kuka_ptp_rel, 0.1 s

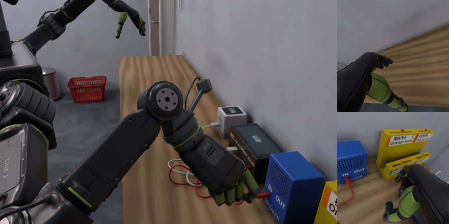R joints 133 111 -106 123 -126 97 -97, 331 -555 137, 30 9 -95, 29 -96 0, 32, tips 16 14 108, 15 79 109, 7 43 74, -10 40 66, -22 39 60. L joints 107 52 -68 94 78 -97 40, 515 269 288, 0 0 -100, -100 0 0, 96, tips 15 12 123, 21 -106 124, 4 -106 125, -13 -107 122, -28 -104 102. Torso joints 339. Base. Camera 11 -864 512, 47 77 -43, 85 -52 0

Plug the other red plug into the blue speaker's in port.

R: PTP_REL {A1 0.01, A2 0.17, A3 0.24, A4 -0.04, A5 0.15, A6 -0.07, A7 -0.44}
R: GRIP(32.3)
